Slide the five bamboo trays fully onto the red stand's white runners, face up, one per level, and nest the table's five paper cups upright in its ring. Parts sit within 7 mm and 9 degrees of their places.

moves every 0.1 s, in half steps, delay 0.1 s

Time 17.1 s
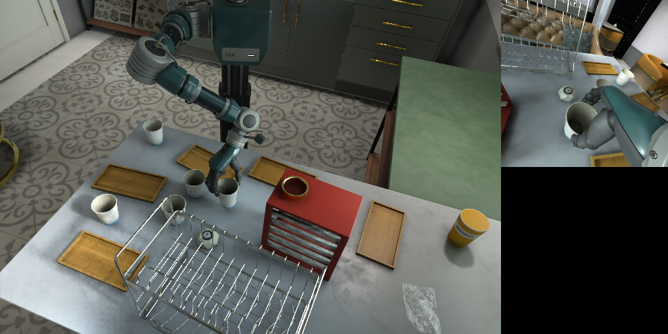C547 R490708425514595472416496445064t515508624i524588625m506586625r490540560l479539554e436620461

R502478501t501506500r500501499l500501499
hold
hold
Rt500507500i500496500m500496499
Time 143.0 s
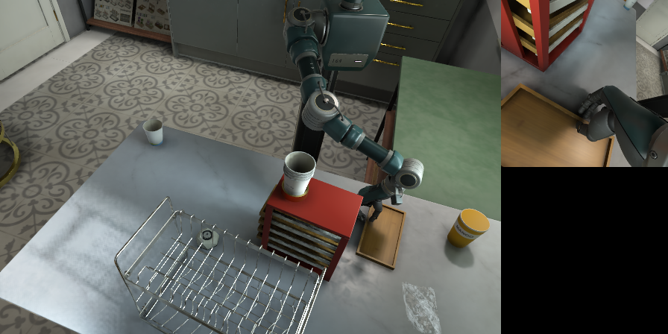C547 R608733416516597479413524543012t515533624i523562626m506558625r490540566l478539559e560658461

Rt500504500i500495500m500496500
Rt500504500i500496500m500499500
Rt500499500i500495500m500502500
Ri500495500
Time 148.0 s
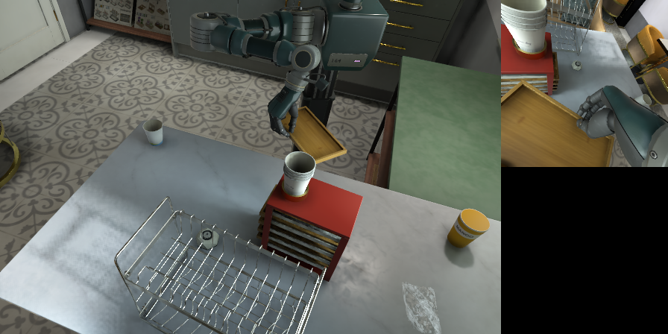C547 R533668449529596501414526456001t515537624i523554625m503554624r490540561l479538554e471619504

R394470479499480502500
R393480474499478502500
R395492462499478502500
R397504453499476502500
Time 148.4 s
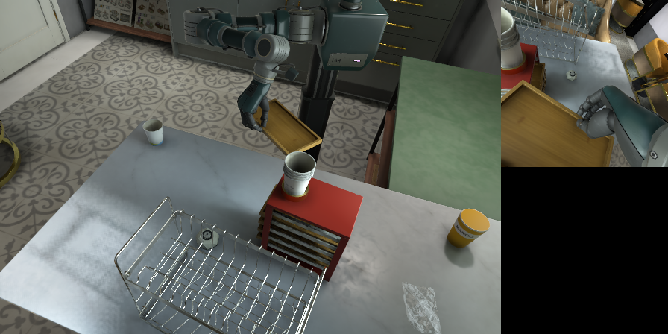C547 R512662445529596505421527444001t515537624i524554625m503554624r490540561l479538554e465623521

R404516446500476503500
R411526438500476503500
R421536432499476502500
R429542426497474503500
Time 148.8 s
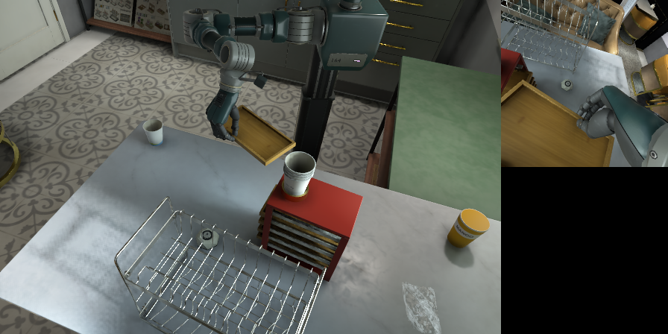C547 R491665434528596510431527432001t515537624i524554625m503554624r490540561l479538554e464625524

R443548419496472505500
R456552414496470505500e520492438
R483548416496470505500e522496432
R507536424496470505500e525500434
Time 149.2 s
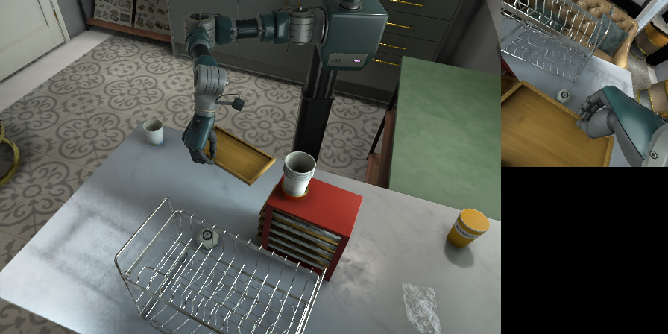C547 R478675418524596514445525420001t515537624i524554625m503554624r490540561l479538554e466625515

R529524446496476505500e522500447
R534512466497482503500
R526500485
hold
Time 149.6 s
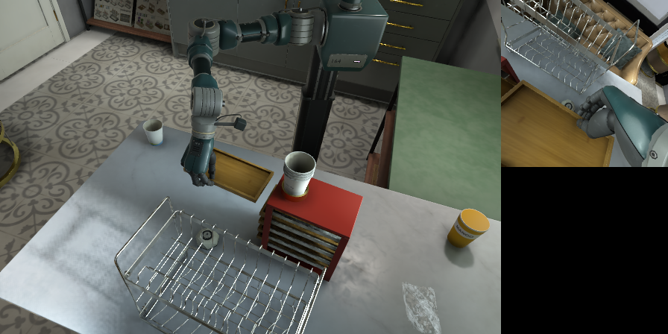C547 R480680406519597515459522412001t515538624i524554625m503554624r490540561l479538554e470624505

hold
R503500503
hold
hold
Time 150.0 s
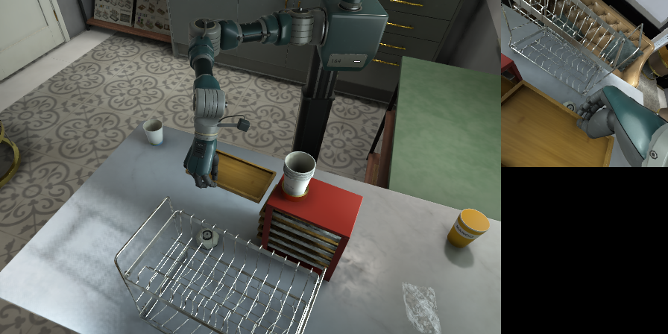C547 R481680406519597515460522411001t515538624i524554625m503554624r490540561l479538554e471624504

hold
R505498504
hold
hold
R503496503
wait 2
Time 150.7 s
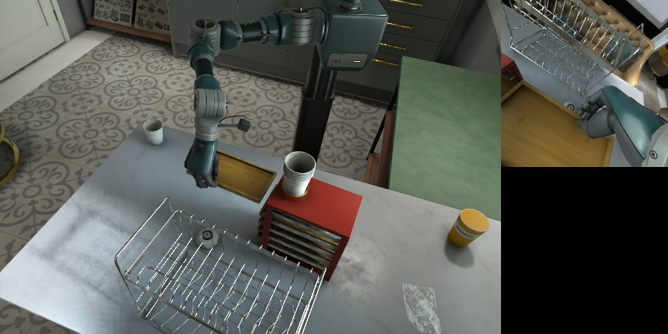C547 R482681406519597515460522411001t515538624i524554625m503554624r490540561l479538554e471624504

R514498496499498502500
R523496488
R532496485
R534496485
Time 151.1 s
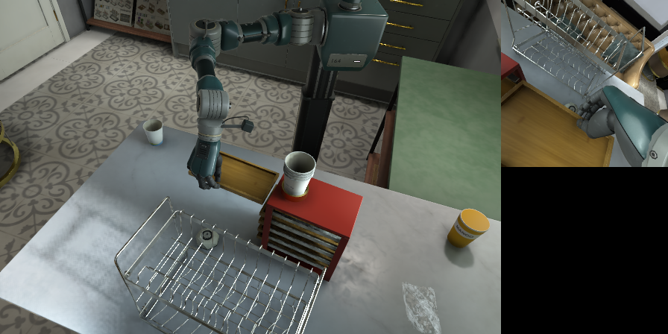C547 R484680404518597515460521411001t515538624i524554625m503554624r490540561l479538554e471624503

R542498486
R550496485497500500500
R557498480
R562500474
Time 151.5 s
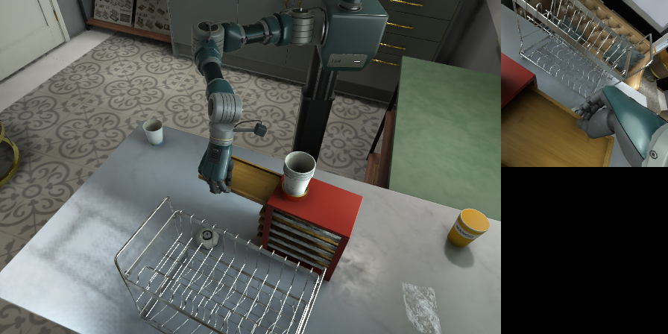C547 R493680400518597514460520411001t515538624i524554625m503554624r490540561l479538554e474624498

R565502471
R565502471
R563502473
R562502474
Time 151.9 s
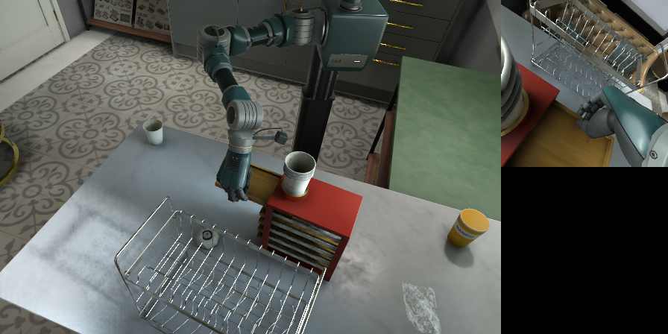C547 R505681394518597514460520411001t515538624i524554625m503554624r490540561l479538554e478623491

R555502476
R544502483
R525500493
hold
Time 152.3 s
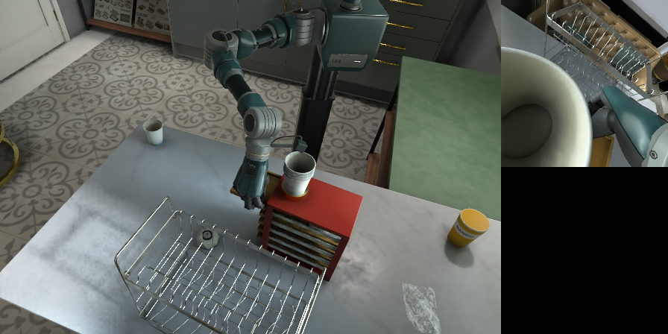C547 R515682389518597514460520411001t515538624i524554625m503554624r490540561l479538554e484623484

R502498501
hold
hold
Rt501518493i498491496m501492496
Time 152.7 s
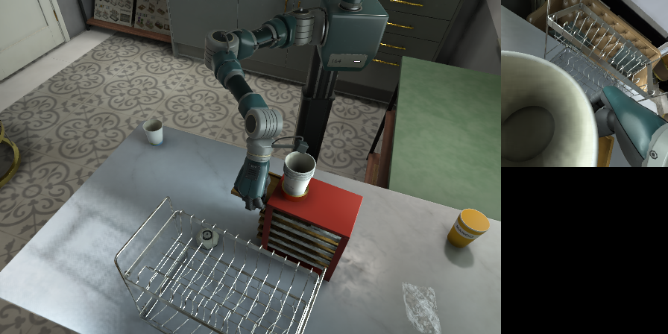C547 R515682389518597514460520411001t515538624i524554625m503554624r490540561l479538554e485623483

Rt499500500i500499500m500499500
Rt500499500i500501500m500501500
R502498504t500499500i500502500m500502500
Rt500499500i500502500m500503500
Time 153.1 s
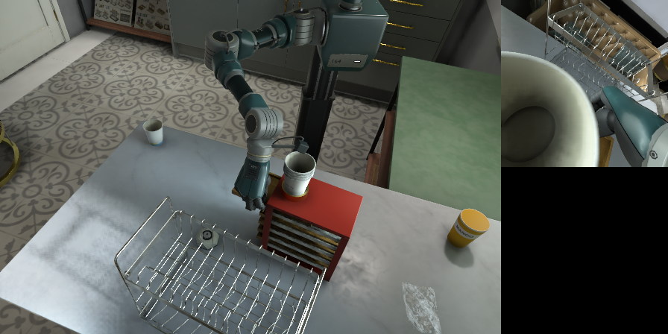C547 R515682389518597514460520411005t515535625i524555625m503555625r490540561l479538554e485623483

Rt500498500i500503500m499503500
Rt500492499i500508500m500509500r500500502l500500502
Rt500494500m502508501r500500503
Ri500506500r500501503l500501504
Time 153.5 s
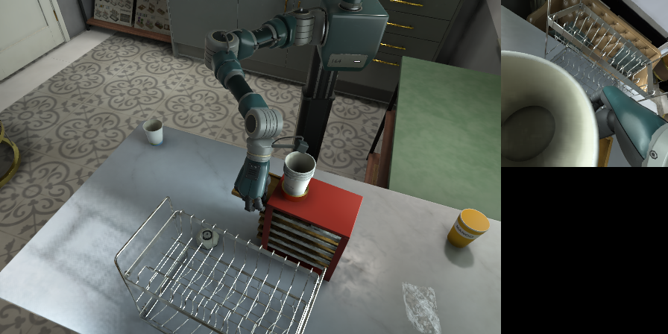C547 R515682389518597514460520411015t515531624i524561625m503561625r490540562l479538555e485623483

R503498503m503502500r500500502l500500503
R499494504498502499500m502501500r500500502l500500503
R495484509494502498500r500500502
R477474520490502494500
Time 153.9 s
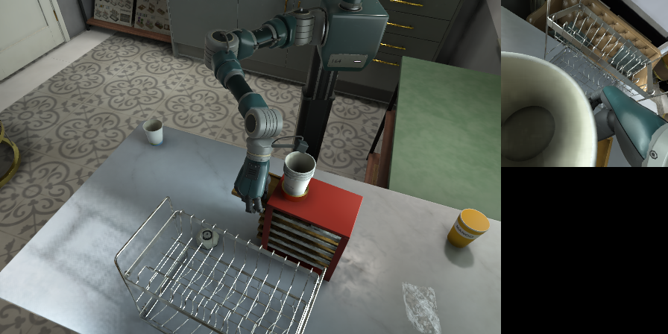C547 R515681389519597513460520411022t515528625i524565625m506565625r490540565l479538559e484623483

R457464537484504488500
R439468558481504486500
R433482574479504487500
R434500583479504487500
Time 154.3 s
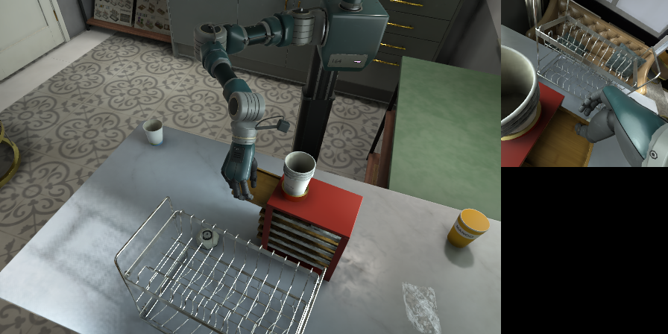C547 R506676397526596502459513410022t515528625i524565625m506565625r490541566l479538560e476624495

R437518588481504486500
R452536580482504487500
R476550564482504487500
R507548535485502490500
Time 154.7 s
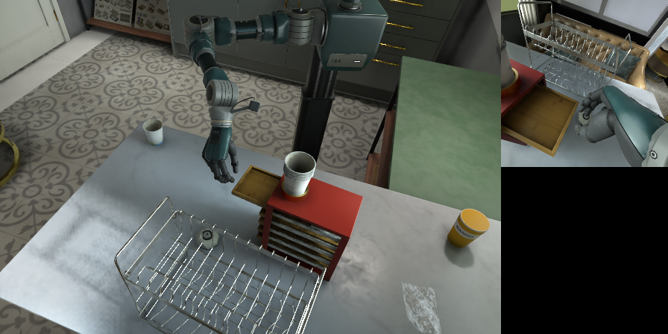C547 R494680412534593488457504410022t515528625i524565625m506565625r490541566l479538560e465628519

R532530506492502493500
R547510485497500497500
R555500476
R552496476e507494461
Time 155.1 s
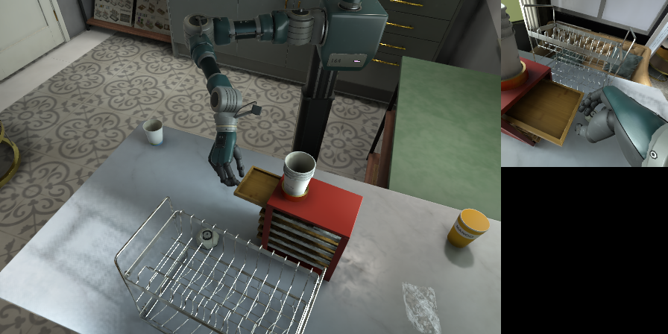C547 R500686413538591482456501410022t515528625i524565625m506565625r490541566l479538560e464630523

R554494478e510494458
R550496479e511496459
R547498482e510500464
R544496498e506498481
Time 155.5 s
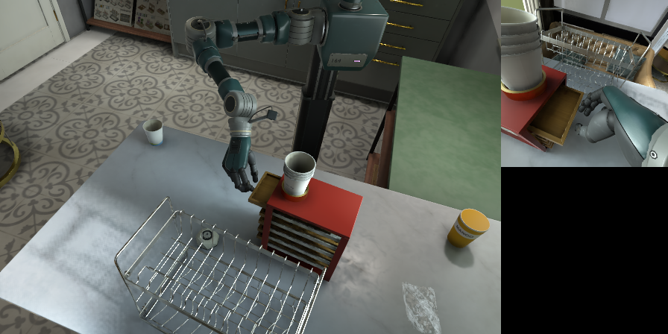C547 R510685408538591483456501410022t515528625i524565625m506565625r490541566l479538560e466629515

R545496531
R541498541
R534496524
R524498503
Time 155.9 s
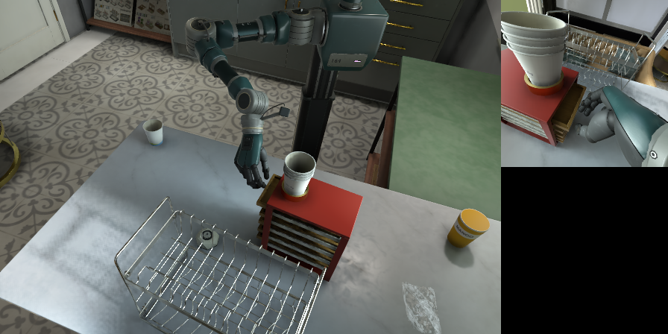C547 R518685412538591482456501410022t515528625i524565625m506565625r490541566l479538560e467629514

R517500493500500500500
R510500495
hold
hold
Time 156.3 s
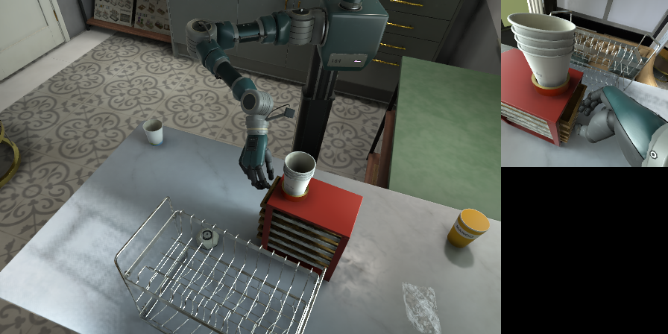C547 R520685411538591482456501410022t515528625i524565625m506565625r490541566l479538560e467629512

hold
hold
R486490509t500495500i500507501m500505500
R471480518t500489500i500514500m500511500
R461474524499502502500t500484500i500517500m500516500
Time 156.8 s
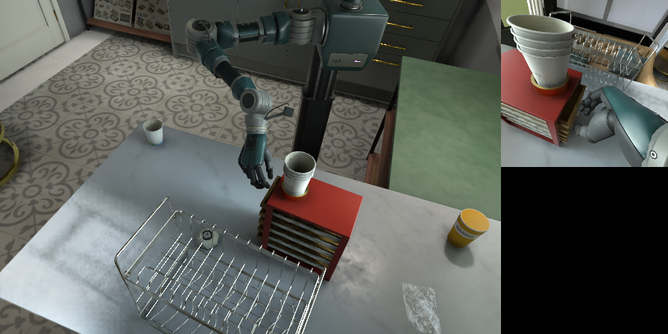C547 R519684412538591482456501410027t515526625i524568626m506568625r490541566l479538560e467629512

R462476525499506502500t500482500i500517500m500518500
R465480525499518502500t500482500i500516500m500518500
R468482525497528503500t500482500i500516500m500518500
R466484526498536506500t500484500i500514500m500516500
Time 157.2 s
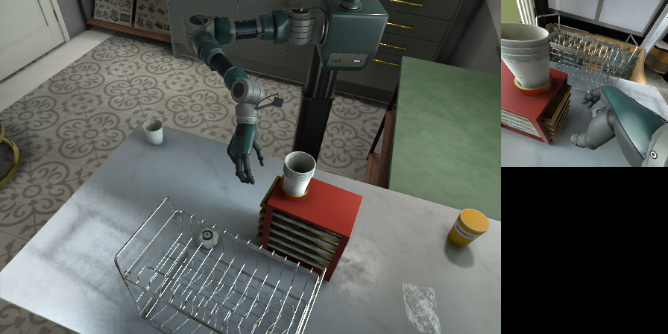C547 R511679416536591479449500414070t515505625i524590626m506589626r490541566l479538560e465628520

R463488531499538507500
R460494537500540506500i500504499
R457498540500540506500
R458502543500540506500
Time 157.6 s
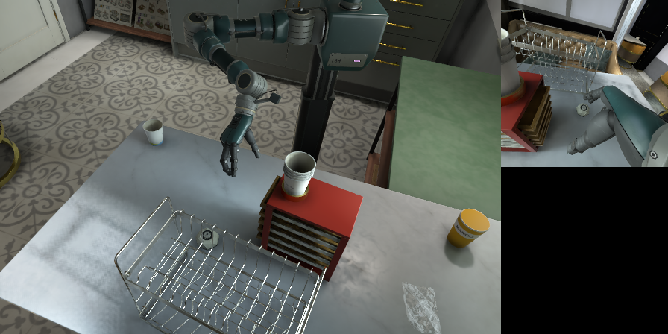C547 R502678422525592470428497431094t515492624i524600626m506602626r490541566l479538560e464628525

R456504544500540506500
R455508546502540504500
R454510547502540504500
R451512550502540504500
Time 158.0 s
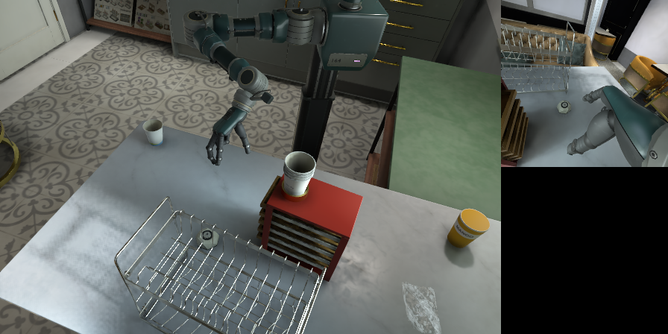C547 R492679430513593465412494453093t515492624i523598627m506602626r490541566l479538560e463629529

R448514553502540504500
R447516555503540505500
R445518558505540504500
R443520559503540503500
